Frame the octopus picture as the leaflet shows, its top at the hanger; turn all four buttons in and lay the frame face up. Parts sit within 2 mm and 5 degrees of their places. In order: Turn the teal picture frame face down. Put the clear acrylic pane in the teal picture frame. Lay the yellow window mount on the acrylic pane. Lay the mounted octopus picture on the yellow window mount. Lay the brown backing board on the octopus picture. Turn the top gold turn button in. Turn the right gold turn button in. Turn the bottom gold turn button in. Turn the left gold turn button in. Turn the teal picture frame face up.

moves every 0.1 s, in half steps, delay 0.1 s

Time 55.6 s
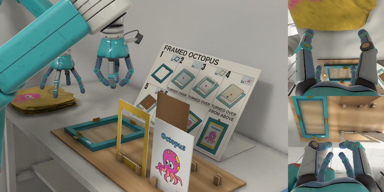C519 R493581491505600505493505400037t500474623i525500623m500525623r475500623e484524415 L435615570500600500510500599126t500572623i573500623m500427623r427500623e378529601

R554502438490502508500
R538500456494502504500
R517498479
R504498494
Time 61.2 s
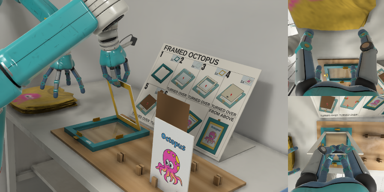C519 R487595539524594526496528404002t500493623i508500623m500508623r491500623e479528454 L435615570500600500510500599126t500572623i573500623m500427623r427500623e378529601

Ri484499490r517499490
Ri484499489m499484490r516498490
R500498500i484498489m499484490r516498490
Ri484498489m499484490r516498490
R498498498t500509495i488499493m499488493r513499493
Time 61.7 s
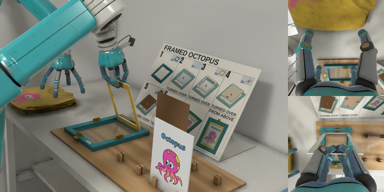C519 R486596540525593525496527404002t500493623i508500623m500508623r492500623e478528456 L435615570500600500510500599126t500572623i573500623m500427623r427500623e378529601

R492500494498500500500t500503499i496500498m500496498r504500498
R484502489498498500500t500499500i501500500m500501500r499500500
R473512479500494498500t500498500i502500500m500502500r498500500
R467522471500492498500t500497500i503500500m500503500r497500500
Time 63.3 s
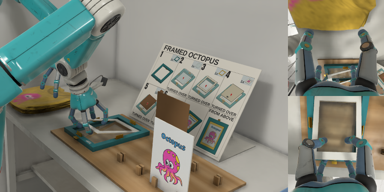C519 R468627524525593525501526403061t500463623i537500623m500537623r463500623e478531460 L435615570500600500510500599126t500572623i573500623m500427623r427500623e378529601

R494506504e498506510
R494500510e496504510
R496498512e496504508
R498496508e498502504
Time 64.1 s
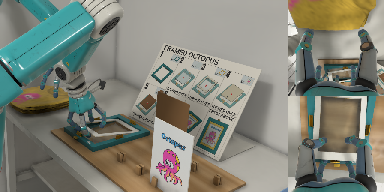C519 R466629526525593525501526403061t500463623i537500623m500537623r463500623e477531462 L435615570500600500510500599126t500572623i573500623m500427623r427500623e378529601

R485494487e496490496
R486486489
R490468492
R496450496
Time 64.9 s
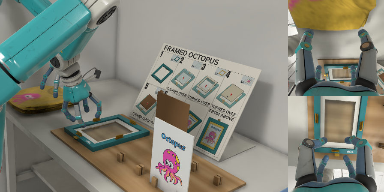C519 R463618523525593525502526403061t500463623i537500623m500537623r463500623e475525456 L435615570500600500510500599126t500572623i573500623m500427623r427500623e378529601

hold
hold
hold
R508478488500500502500t500504500i496500500m500496500r504500500
R519456475498500504500t500508500i492500500m500492500r508500500
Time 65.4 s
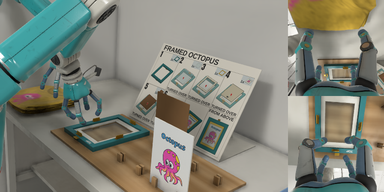C519 R465614522524594525501525403058t500465623i536500623m500536623r464500623e476524454 L435615570500600500510501599126t500572623i573500623m500427623r427500623e378529601

R529438463496502506500t500508498i488500497m500488497r512500497
R534426459494502506500t500502500i498500500m500497500r502500500e511478424
R536420457494502506500t500504500i496500500m500496500r503500500
R538420454494502506500t500502501r501500501
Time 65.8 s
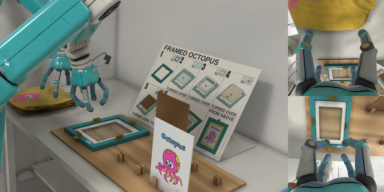C519 R473598512520596521499522402045t500471623i529500622m500529623r471500622e478520438 L435615570500600500510500599126t500572623i573500623m500427623r427500623e378530601

R540422452492502506500t500503501i497500501r503500501
R544428450492502506500t500510497i484500495m500483494r516500495
R548438446494502508500t500501500i499500500m500499500r501500500
R554450438494502508500r499500501
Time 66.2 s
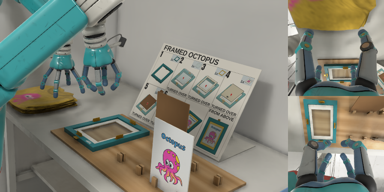C519 R481585502516597517497518402029t500478621i520500621m500520620r480500621e480520422 L435615570500600500510501599126t500572623i573500623m500427623r427500623e378530601

R557466432492502506500e506512438
R559480430492500506500e504514442
R563490427492500506500i502500501
R565498427494502506500r499500500
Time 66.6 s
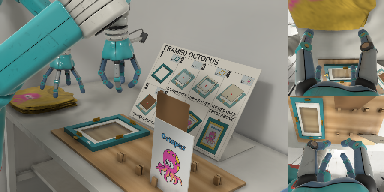C519 R497581485510599511495512401039t500474623i526500623m500526623r474500623e482524408 L435615570500600500510500599126t500572623i573500623m500427623r427500623e378529601

R563500429494502506500
R561500428494502506500
R561500428494502506500e498520460
R563500427494502506500e499518468
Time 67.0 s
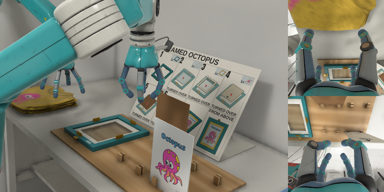C519 R509581470505600508493508401039t500474623i527500623m500526623r473500623e483530398 L435615570500600500510500599126t500572623i573500623m500427623r427500623e378530601

R563500427492502504500e501518472
R561502428492502504500e501518478
R552500440494502504500e501514484
R538498454496500504500e502510492
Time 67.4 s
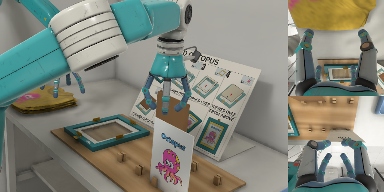C519 R524582454501600503491503400039t500474623i527500623m500526623r473500623e483534393 L435615570500600500510500599126t500572623i573500623m500427623r427500623e378529601

R521498475
R506498492
hold
hold
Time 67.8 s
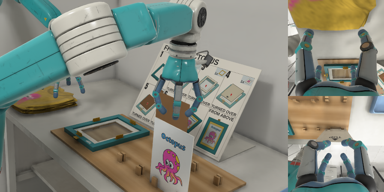C519 R525582452500600502492502400039t500474623i527500623m500526623r473500623e483534392 L435615570500600500510500599126t500572623i573500623m500427623r427500623e378530601

R498510500t500504500i495500500m500496500r505500500
R498522500
R500532500500502500500t500504500i495500500m500496500r505500500
R500538500t500504500i494500500m500496500r505500500
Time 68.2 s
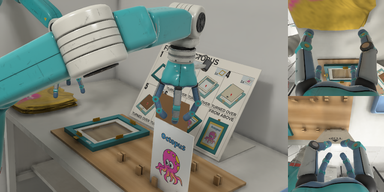C519 R526588452500600502491502400032t500478623i522500623m500523623r478500623e484535392 L435615570500600500510500599126t500572623i573500623m500427623r427500623e378530601

R498536500t500504500i495500500m500496500r505500500
R498526500t500504500i494500500m500496500r505500500
R498518500t500504500i494500500m500496500r505500500
R498512500t500504500i494500500m500496500r505500500
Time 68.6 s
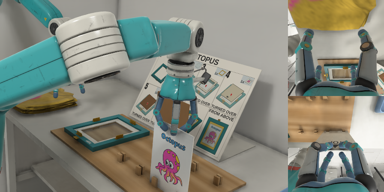C519 R526594452500600502491502400023t500482623i516500624m500519623r483500623e485537391 L435615570500600500510500599126t500572623i573500623m500427623r427500623e378530601

R498506498t500504500i494500500m500496500r505500500
Rt500504500i494500499m500495500r505500499
Rt500504500i494500499m500495500r506500499
Rt500504500i494500499m500495500r505500500
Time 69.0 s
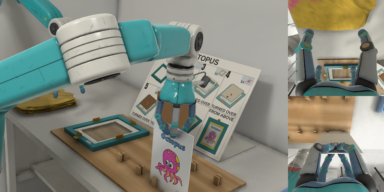C519 R526595452500600502491502400013t500487623i510500623m500514623r489500623e485538391 L435615570500600500510500599126t500572623i573500623m500427623r427500623e378530601

Rt500504500i495500500m500495500r504500500
Rt500504500i501500500m500495500r499500500
Rt500504501i501500500m500495500
Rt500503500m500499499
Rt500503498i491500496m500493496r509500496
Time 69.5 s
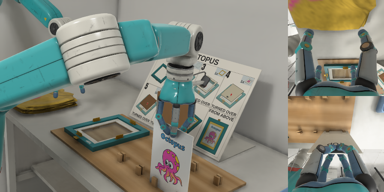C519 R526595452500600502491502400006t500491624i510500624m500510624r488500623e485538391 L435615570500600500510500599126t500572623i573500623m500427623r427500623e378530601

Rt500507495i484500492m500487492r515500493
R498496500t500510493i481500489m500482489r519500490
R498480500i483500490m500484490r515500491
R498460502
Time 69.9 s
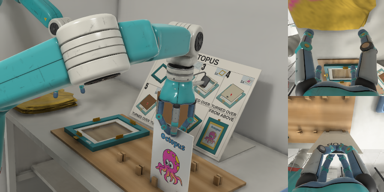C519 R526594452500600502491502400003t500492622i507500623m500509622r492500622e484538391 L435615570500600500510500599126t500572623i573500623m500427623r427500623e378530601

R494442510502500498500m500485491r514500492
R487438525
R472462553504500496500e497474526
R459490582508500494500
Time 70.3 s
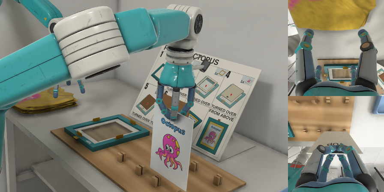C519 R524583457501600503491503400003t500492622i507500623m500508622r492500622e484533395 L435615570500600500510500599126t500572623i573500623m500427623r427500623e378529601

R452504592510500492500
R452506594510498492500
R454506594510498492500e506482556
R452506596510500494500e502480560
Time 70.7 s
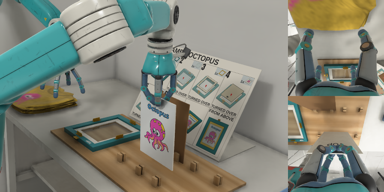C519 R514585477507599510492510401003t500492622i507500623m500508622r492500622e485530405 L435615570500600500510500599126t500572623i573500623m500427623r427500623e378529601

R452504594510500494500e502482564
R452504594510500492500e501484566
R454506592510500492500e497486570
R454506594510498492500e493488572
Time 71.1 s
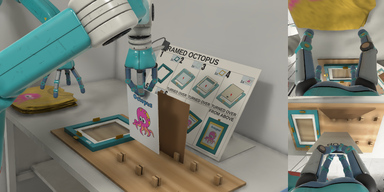C519 R503586499513598516493517402003t500492622i507500623m500508622r492500622e485526421 L435615570500600500510500599126t500572623i573500623m500427623r427500623e378529601

R454504594510498492500e491490574
R452504594510498492500e487492577
R454506594512500494500e481494579
R456504592512500494500
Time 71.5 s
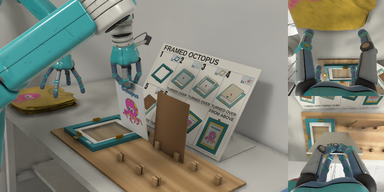C519 R492589523518595524495526403003t500492622i507500623m500508622r492500622e482524438 L435615570500600500510500599126t500572623i573500623m500427623r427500623e378529601

R461502578508500494500
R468502559506498494500
R483500531
R494498508t500510494m501486492
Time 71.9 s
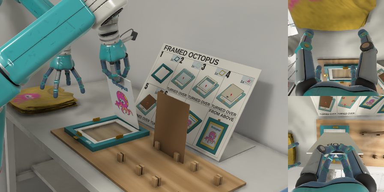C519 R486590536522593528497530405003t500492622i507500623m500508622r492500622e478524450 L435615570500600500510500599126t500572623i573500623m500427623r427500623e378529601

R500496498502500500500
hold
R500498500
R504504504
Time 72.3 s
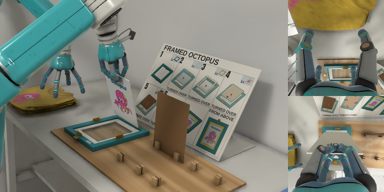C519 R486590536522593529497530405003t500492622i507500623m500509622r492500622e478524450 L435615570500600500510500599126t500572623i573500623m500427623r427500623e378529601

R508510508
R508514508502498500500
R504512504
R502506498500500500500m501486492
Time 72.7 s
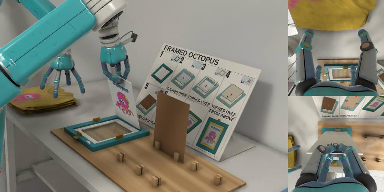C519 R488592538521593530498531405003t500492622i507500623m500509622r492500622e480527451 L435615570500600500510500599126t500572623i573500623m500427623r427500623e378529601

R502500496m501486492
Rm501486492
Ri483499490m501486492r514499492
R496500502496502496500i483499490m501486492r514499492
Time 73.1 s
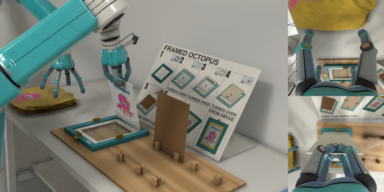C519 R488593537521593530498531405003t500492622i507500623m500509622r492500622e480527451 L435615570500600500510500599126t500572623i573500623m500427623r427500623e378529601

R494502508494504494500i483499490m501486492r514499492
R492502512494502494500i483499490m502486492r514499492
R492502512496502494500i483499490m502486492r514499492
Ri483499490m502486492r514499492
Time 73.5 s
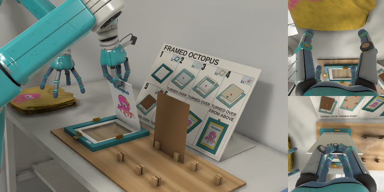C519 R487595540526593525497527404003t500492622i507500623m500509623r492500622e477527456 L435615570500600500510500599126t500572623i573500623m500427623r427500623e378529601

Ri483499490m502486492r514499492
Ri483499490m502486492r514499492
Rm502486492r514499492
R496498498t500508495i487499492m501489494r511499494
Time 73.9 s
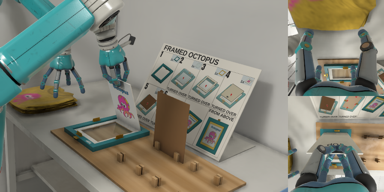C519 R487595540526593525497527404003t500492622i507500623m500509623r492500622e477527456 L435615570500600500510500599126t500572623i573500623m500427623r427500623e378529601

R492500494498498500500t500503498i495500497m500496498r504500498
R486502489t500499500i501500500m500501500r499500500
R473512479500496500500t500498500i502500500m500502500r498500500
R463524469500494500500t500497500i503500500m500503500r497500500
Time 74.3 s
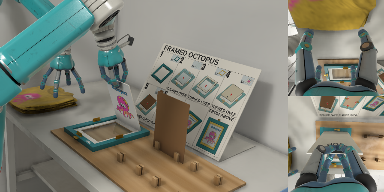C519 R484596538526593525499526403006t500490623i509500623m500510623r490500623e477526455 L435615570500600500510500599126t500572623i573500623m500427623r427500623e378529601

R459536464t500496500i504500500m500504500r496500500
R459544464500498500500t500486500i515500500m500513500r487500500e494488492
R459552466t500479500i523500499m500522499r479500500
R463556467t500477501i524500500m500523500r477500501
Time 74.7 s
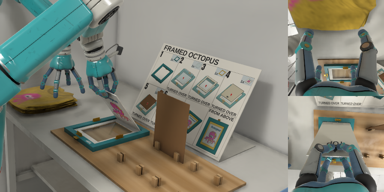C519 R476605531525593525501526403021t500482623i516500623m500517623r484500623e476524453 L435615570500600500510500599126t500572623i573500623m500427623r427500623e378529601

R469558473t500485500
R475558479r491500500
R481552483
R486546489
